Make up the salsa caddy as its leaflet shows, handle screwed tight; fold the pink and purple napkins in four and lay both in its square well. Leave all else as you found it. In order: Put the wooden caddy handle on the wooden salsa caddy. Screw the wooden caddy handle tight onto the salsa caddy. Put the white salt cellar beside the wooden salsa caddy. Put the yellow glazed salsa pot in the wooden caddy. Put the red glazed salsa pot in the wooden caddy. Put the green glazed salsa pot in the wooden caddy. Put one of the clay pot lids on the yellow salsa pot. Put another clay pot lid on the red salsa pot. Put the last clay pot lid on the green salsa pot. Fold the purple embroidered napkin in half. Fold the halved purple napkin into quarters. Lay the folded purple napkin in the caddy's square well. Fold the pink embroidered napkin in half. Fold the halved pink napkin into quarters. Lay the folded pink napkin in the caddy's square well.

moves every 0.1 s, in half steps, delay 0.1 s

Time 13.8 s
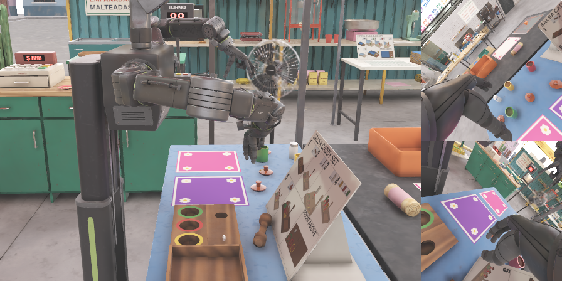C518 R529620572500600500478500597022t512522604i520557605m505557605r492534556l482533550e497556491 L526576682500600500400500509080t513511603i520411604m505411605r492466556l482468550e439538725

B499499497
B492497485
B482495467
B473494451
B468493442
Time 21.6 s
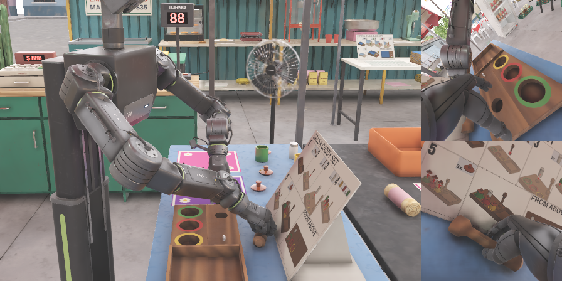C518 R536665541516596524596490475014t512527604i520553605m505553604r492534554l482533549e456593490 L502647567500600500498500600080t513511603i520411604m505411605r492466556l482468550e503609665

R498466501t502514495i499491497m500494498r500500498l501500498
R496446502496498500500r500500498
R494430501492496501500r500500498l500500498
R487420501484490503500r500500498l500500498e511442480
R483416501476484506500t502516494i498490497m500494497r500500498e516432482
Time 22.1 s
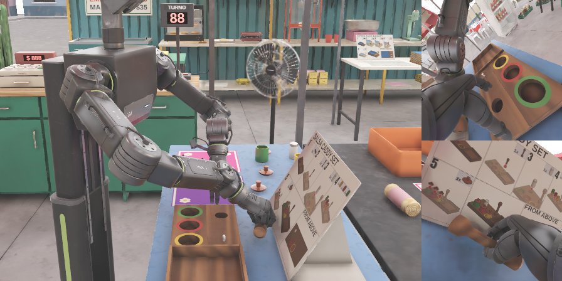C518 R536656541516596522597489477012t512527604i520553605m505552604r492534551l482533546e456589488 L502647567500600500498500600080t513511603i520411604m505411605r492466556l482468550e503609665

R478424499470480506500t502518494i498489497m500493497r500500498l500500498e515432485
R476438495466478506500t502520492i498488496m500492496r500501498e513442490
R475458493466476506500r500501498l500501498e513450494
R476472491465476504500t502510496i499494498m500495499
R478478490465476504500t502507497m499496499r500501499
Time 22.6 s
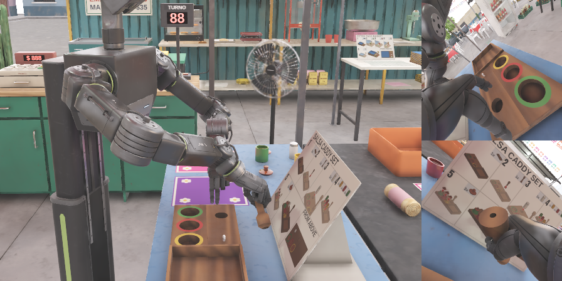C518 R531643539510599503599490493000t513540599i519546603m505546601r492534548l482534544e458577484 L502647567500600500498500600080t513511603i520411604m505411605r492466556l482468550e504610665

R478482490464476503500t501507498m499497500l500501499
R476482491464476503500t501505499i499495499r500501499
R476482491463476501500t500500501i500498500m500500501
R474484490464474498500t500495502i500500501m501502502
R476484489463474496500r500500501l500499502
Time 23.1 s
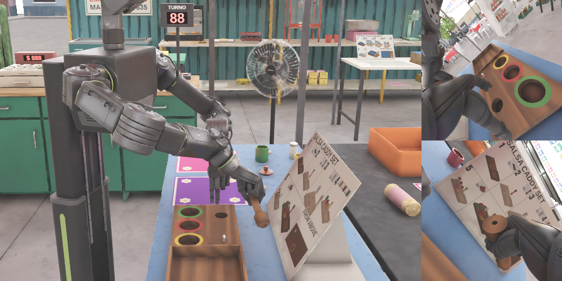C518 R527640536510597479599492513000t513538602i519546604m505545603r492536547l482535542e460571484 L502647567500600500498500600080t513511603i520411604m505411605r492466556l482468550e504610665

R476484489463474494500t500495501i500501500m500502501r500500502e501478497
R476484489465476494500t500498501r500499503l501499503e502480499
R474486490465476494500t500497501i501502500m500501500e502480499
R473486488466476491500t500499501i501499500r500499502l501500502e496486495
R473484488465474489500r500500502l500500502e492486492
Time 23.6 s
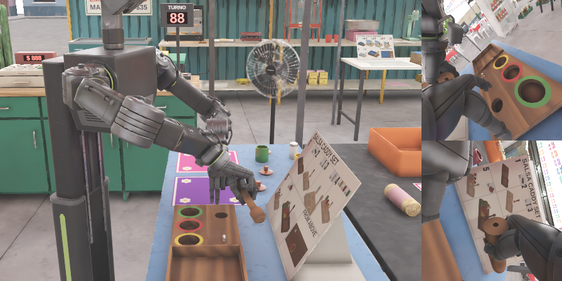C518 R522637533520588458594494533002t513533603i520547605m505548605r492535550l482534546e459567483 L502647567500600500498500600080t513511603i520411604m505411605r492466556l482468550e504610665

R473484488467474488500t500499500i500499500r500500502e491490493
R472486486466474487500t500499500r500500502l500499502e490488491
R472486486468474486500e484494489
R472486486467474484500i500501500r500500502e475506483
R473486488469474483500l500500501e464520478
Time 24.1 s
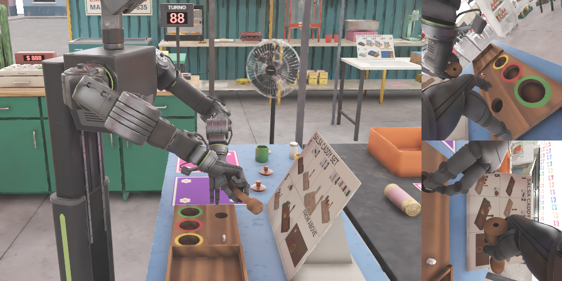C518 R518633530537574443586496551004t513531604i520546605m505549605r492534553l482533548e457564481 L502647567500600500498500600080t513511603i520411604m505411605r492466556l482468550e504610665

R472488486468474481500e457528475
R471486484469474479500e450530476
R471488484471472478500e441532475
R473488483470472476500e433532472
R473488483472472475500e427530473
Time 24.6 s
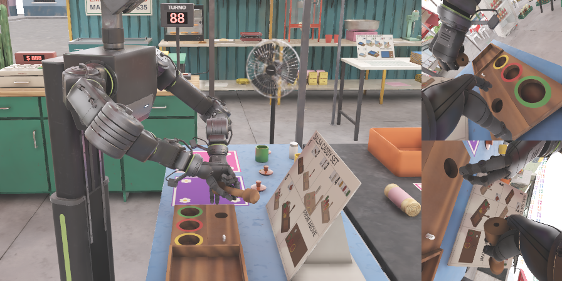C518 R513630527558554438574498567004t513531604i520547605m505549605r492534554l482533549e448569477 L502647567500600500498500600080t513511603i520411604m505411605r492466556l482468550e503609665

R473490483474472474500r500499500e424528476
R473502483475474474500e426530480 L499498503
R476516484479476476500e436532489
R483532490484484483500e461532495
R489538496
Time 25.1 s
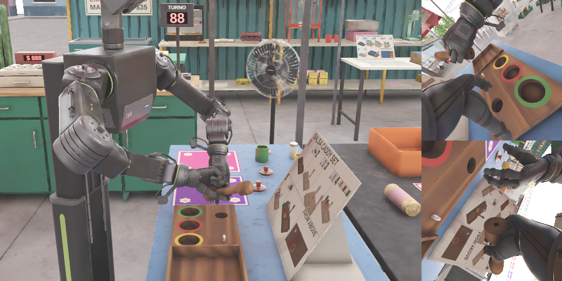C518 R508630523576531443560499580004t513531604i520547605m505549605r492534554l482533549e433576472 L502647567500600500498500600080t513511603i520411604m505411605r492466556l482468550e504609665

R496528500
hold
hold
hold
hold
L509488505504498505500t500495501i500508501m500506500
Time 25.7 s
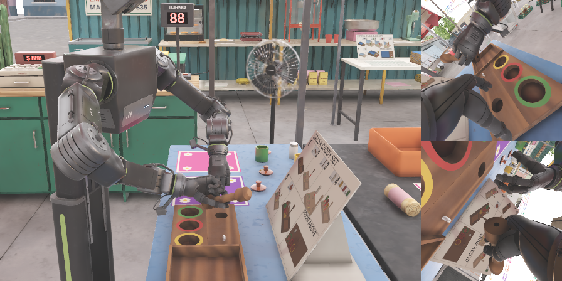C518 R508634523578528444558500581004t513531604i520547605m505549605r492534554l482533549e431579472 L502647567500600500498500600080t513511603i520411604m505411605r492466556l482468550e504609665

R499500503500498500500 L521476508507494512500t500489501i500514501m500511500
R496500511500492500500 L539458514511488521500t500489501i500513500m500512500
R492500521500486500500e488502498 L551444517515482529500t500489500i500504500m500511500e535458491
R489498531500478500500e481506497 L556438517514478533500t500495500i500503500m500505500e544442492
R487498536500474500500 L557438515515478535500t500498500i500501500m500501500e549428492
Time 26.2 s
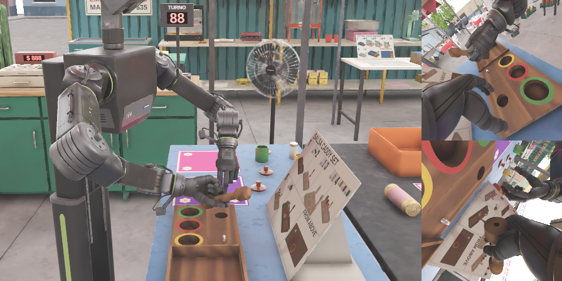C518 R507634525581528448554500584004t513531604i520547605m505549605r492534554l482533549e430579472 L508640570487599506491492599059t513497605i520425605m505425605r492466556l482468550e507606664

R486498539500472500500 L554442509514478537500t500493500i500506500m500503500r500500499l500500499e547428488
R486498539499470498500 L552446504512478538500t500498500i500501500m500502500r500500499e540432482
R487498541500470500500 L549452496512478538500t500493500i500503500m500504500e535442476
R486498539500470500500 L544456492510478539500t500502500i500499500m500499500r500500501e529448472
R487500541500470500500 L543462488510478539500m500499500r500500501e526454469
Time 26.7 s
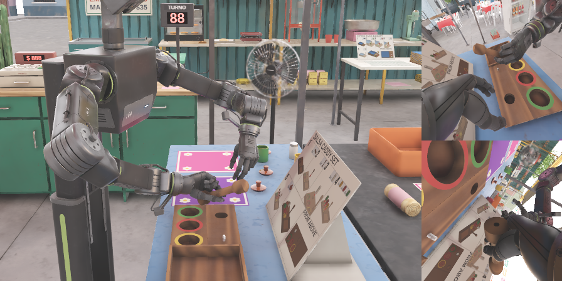C518 R505634533590528465536500593004t513531604i520547605m505549605r492534554l482533549e428579472 L518629571460591512479479595049t513491605i520429605m505429605r492466555l482468550e516592661

R487500541500470500500 L539464483509476540500e522458466
R487500541500470500500 L537470480508476538500e521460463
R489498540500470500500 L533472477508476538500e517466460
R488498538500470500500 L533476475506476539500e516468456
R489498540500470500500 L529478472506476539500e511474456
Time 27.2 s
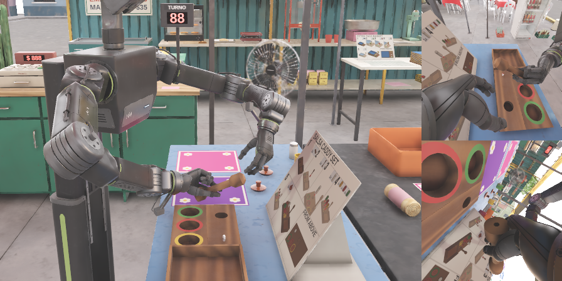C518 R503634542595528485516500599004t513531604i520547605m505549605r492534554l482533549e428579472 L526622566434575509472465589054t513494605i520428605m505427605r492466556l482468550e521583654

R487498541500470500500 L529478472505476537500e509476457
R487498541500470500500 L529480472505474537500e507480456
R488498538500472500500 L525480472504474535500e506482458
R490498533500476500500 L518484472504472535500e502492464
R494500522 L500494474502476530500
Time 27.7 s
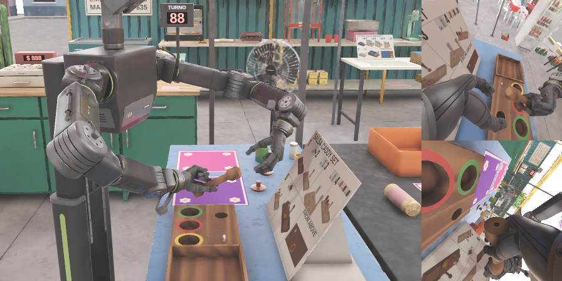C518 R501634550596528505495500600004t513531604i520547605m505549605r492534554l482533549e429578472 L531617559416554498468453582054t513494605i520428605m505427605r492466556l482468550e523578645

R497498512500492500500 L480504480501482522500
L468512488501490513500
L466512493
L475510498
L485504500
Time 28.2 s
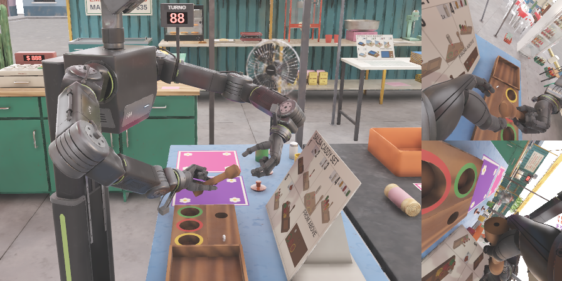C518 R501634552596528509490500600004t513531604i520547605m505549605r492534554l482533549e430578472 L527618555410543490466448578054t513494605i520428605m505427605r492466556l482468550e522580644

hold
hold
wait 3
R498498505
hold
hold
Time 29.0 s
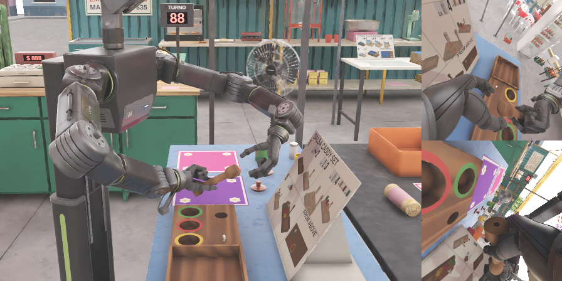C518 R501634552596528509490500600004t513531604i520547605m505549605r492534554l482533549e430578472 L526618555410543490466448578054t513494605i520428605m505427605r492466556l482468550e522580644

hold
hold
L489502500
L482506499
L473512499
L467514499
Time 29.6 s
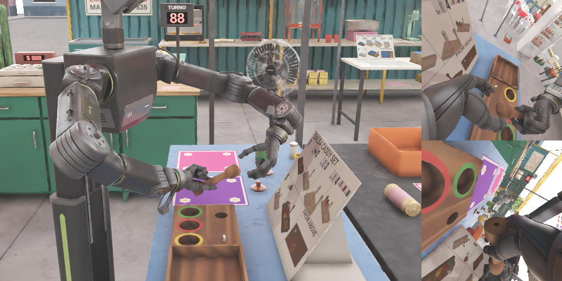C518 R501634552596528509490500600004t513531604i520547605m505549605r492534554l482533549e430578472 L525619555410543490466448578054t513494605i520428605m505427605r492466556l482468550e522581645

L462516499
L462516499
L465514500
L471512499
L480506500
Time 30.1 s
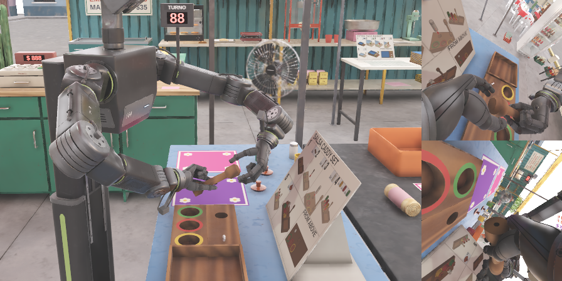C518 R501634552596528509490500600004t513531604i520547605m505549605r492534554l482533549e430578472 L518622554410543490466448578054t513494605i520428605m505427605r492466556l482468550e521583647

hold
hold
Lt500497500i500503500m500503500
Lt500492500i500508500m500508500
Lt500488500i500512500m500512500
Lt500489500i500512500m500512500
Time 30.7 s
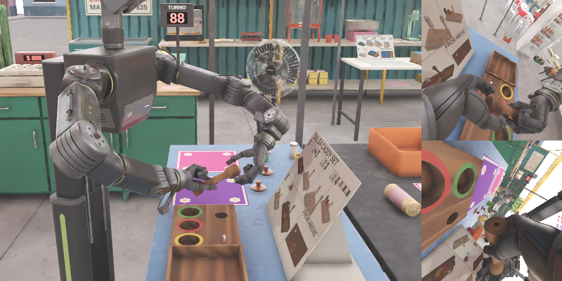C518 R501634552596528509490500600004t513531604i520547605m505549605r492534554l482533549e430578472 L516623554410543490466448578048t513491605i520431605m505430605r492466556l482468550e521583647

Lt500491500i500505500m500505500
Lt500501500i500501500m500502500
Lt500494499i499504499m500503499r500500499
Lt501486496i499508498m500507497r500500497l500499498
Lt502480495i499510498m500509497l501500498
Ll501500498
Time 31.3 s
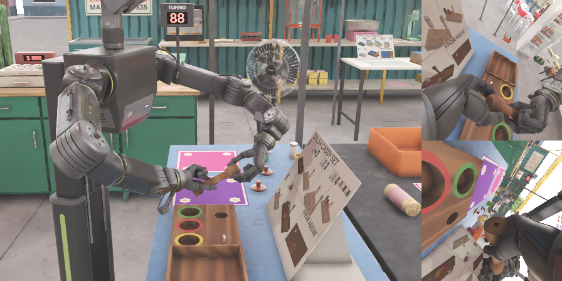C518 R501634552596528509490500600005t513531604i520547605m505549605r492534554l482533549e430578472 L516623554410543490466448578030t513483605i520440605m505440605r492466555l482467549e521583647

Lt501481495i499511497m500510497r500500498l501500498
Lr500500498
Lr500500498l500500498
hold
Lt502480495m499509497r500500498l500500498
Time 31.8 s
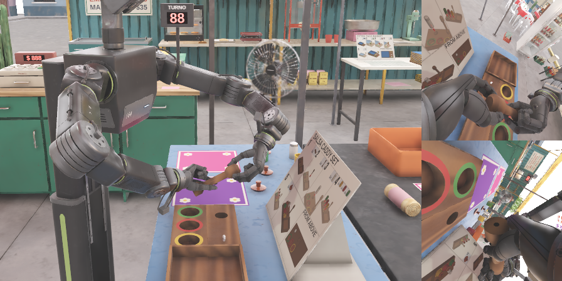C518 R501634552596528509490500600005t513531604i520547605m505549605r492534554l482533549e430578472 L516623554410543490466448578029t512483604i520441605m506441605r492467551l482467545e521583647

Rt500497501i500502501m500502501
R498500501t500489501i501511502m500511501r500500501l500500501
Rt500479501i500521501m500519501 Lr500499498l500499499
Rt500479500i499518500m500520500
Ri499514499
hold
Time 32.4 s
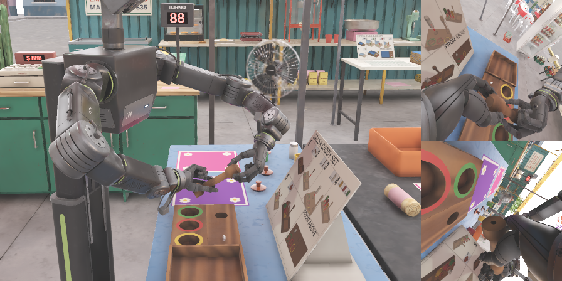C518 R501634552596528509490500600040t513513605i520565606m505566606r492534555l482533550e430578472 L516623554410543490466448578029t512483604i520441605m505441605r492466548l482466543e521583647

Rm500502499
hold
Ri500501500
hold
R496494502 L498498501498502496500
R493484503 L498498501498510490500e504488489
R487476501 L498496501496518480500
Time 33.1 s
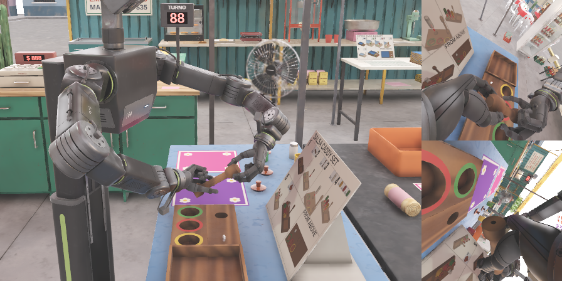C518 R501634552596528509490500600054t513506605i520573606m505572605r492534555l482533550e430578472 L516623554410543490466448578029t512483604i520441605m505441605r492466548l482466543e521583647

R484470503 L498496501496524471500
R484466498500502500500 L497494499495528467500
R487466495500504500500 L497494499494528466500
R495472483501514502500 L499494498493528464500
R508482468501528502500 L498494501492528462500
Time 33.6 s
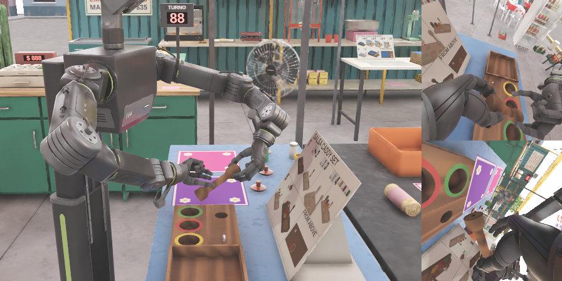C518 R498629552596528508491500600054t513506605i520573606m505572605r492534555l482533550e426575471 L517623554419559502470457585029t512483604i520441605m505441605r492466548l482466543e522580645

R519494454500540504500 L498494501492528462500
R527502447498546505500 L498494501490528463500
R530504443499548507500 L497494499490528461500
R529506442501550506500 L496494500490526461500
R531506441501550508500 L494492501490524461500e504476505
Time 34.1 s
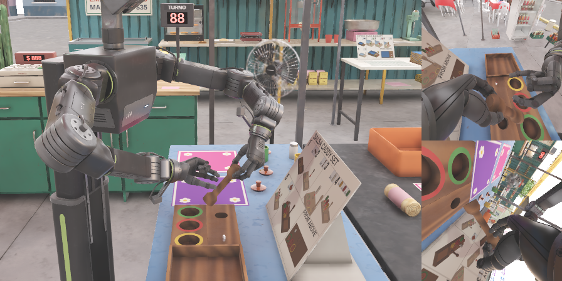C518 R502627542594531485516500599054t513506605i520573606m505573605r492534555l482533550e425574470 L517623554439579512478469593029t512483604i520441605m505441605r492466548l482466543e523576644

R531504441501550508500 L491492500488524462500e504474509
R531504441502550510500 L490488498485524461500
R528502440505550511500e530494504 L488490497485522461500
R526500439507548512500 L487488495485520461500
R524498439510546513500 L485488496485520461500t503480495r500499499l500499499
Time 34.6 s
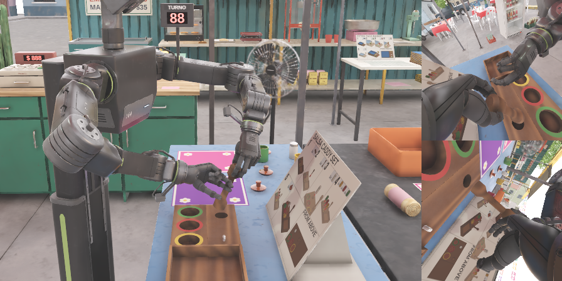C518 R508628528581538454549500587054t513506605i520573606m505573605r492534555l482533550e429574471 L517622553466593512488483598029t512483604i520441605m505441605r492466548l482466543e524571645

R522498440513546516500 L484488489483520461500
R519496439517544519500 L482488479482518464500
R517494438520542520500 L481490467485514471500
R513494440522540521500 L481492456489508481500m500508498r499499500
R513492440526536519500 L483494446495504489500
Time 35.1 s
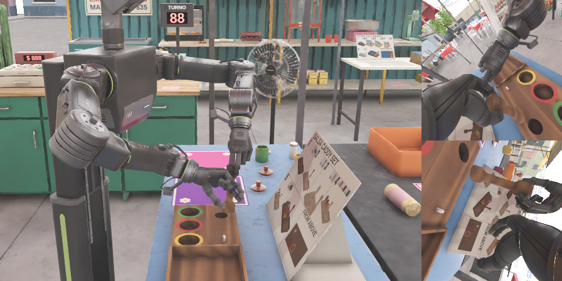C518 R512629514558552437574500567054t513506605i520573606m505573605r492534555l482533550e431572471 L515620549493600503498496600029t513483605i520441605m505441605r492465547l482465542e524569645

R513492440528534520500 L484496444
R512490442533528521500 L484496444
R511492445536524522500 L482496444497500499500e493498440
R511492450538516523500 L482496444497502497500e492498440
R511492456541510524500 L482496444e490496441
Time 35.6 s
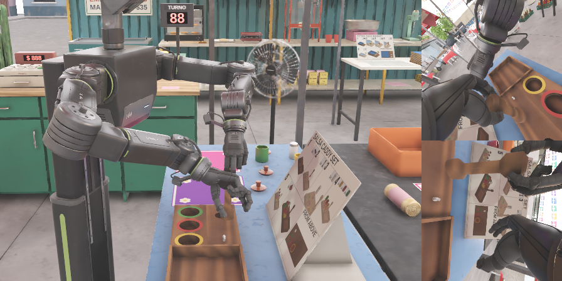C518 R514628501534572439587500548054t513506605i520573606m505573605r492534555l482533550e428567470 L512620538498600502500498600029t514483605i520441605m505441605r491464547l482465542e524569634

R509490461543504523500 L484496444
R509490466545500522500 L484498444
R508492468545498522500 L486504452499500498500
R509492470545496522500 L488514464
R510492472545496522500 L493518479
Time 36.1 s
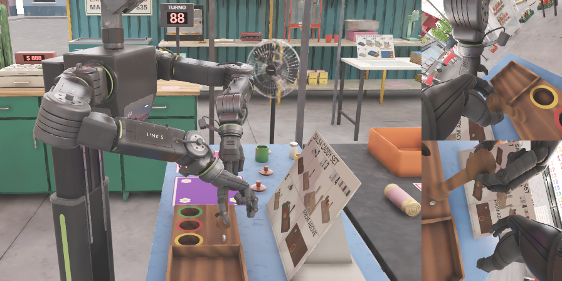C518 R515628493518591463589501546054t513506605i520573606m505573605r492534555l482533550e424561469 L509619525499600501501499600029t514483605i520441605m505441605r491464547l482465542e521568622

R511492471545496522500 L497514493497500499500
R510494474542496521500
R509494476537496519500 Lt501480494
R506494484528496514500 L497498503499500498500
hold
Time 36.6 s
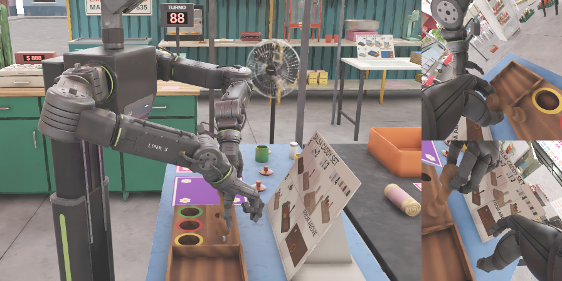C518 R517628487503600492588501548054t513506605i520573606m505573605r492534555l482533550e427559469 L508622522500600500501500600029t513483604i520441605m505441605r491464547l482465542e520570619

hold
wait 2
L499498503
hold
L501500502499500498500
L501504502
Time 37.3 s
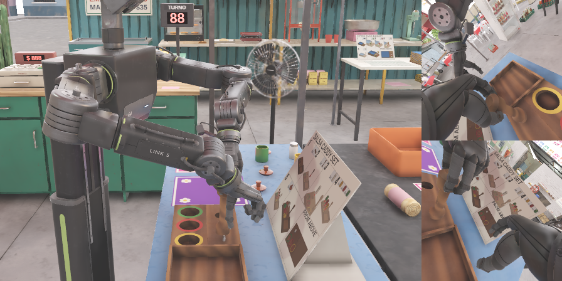C518 R518627486500600500587500549054t513506605i520573606m505573605r492534555l482533550e428560469 L508622522500600500501500600029t513482604i520441605m505441605r491464547l482465542e520570619

L501508502498500496500
L501510502
L501512502
L499512503
L499512503
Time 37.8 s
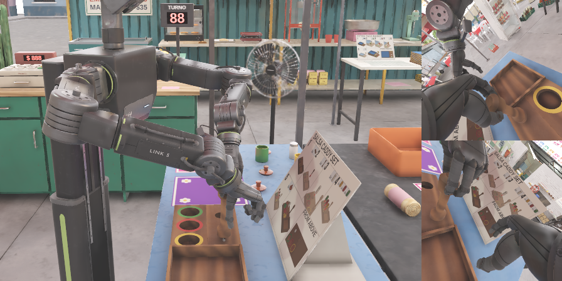C518 R518627486500600500587500549054t513506605i520573606m505573605r492534555l482533550e428560469 L508624522502600500501500600029t513482604i520441605m505441605r491464547l482465542e520571619

L499512503
L499514503
L497514503
L497512503
L499508503
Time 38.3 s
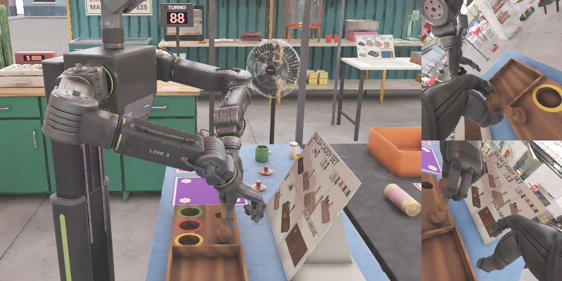C518 R518627486500600500587500549054t513506605i520573606m505573605r492534555l482533550e428560469 L509627522502600500501500600029t513482604i520441605m505441605r491464547l482465542e519573619

Lt500480495m500509497
L499498503
hold
hold
hold
